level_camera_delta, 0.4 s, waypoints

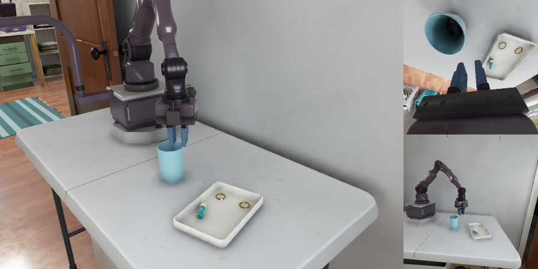R -68 354 785, 0 100 0, 99 0 -13, 19. Camera 1246, -1 40 92, 100 2 0

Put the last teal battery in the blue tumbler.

R555592388500505500500
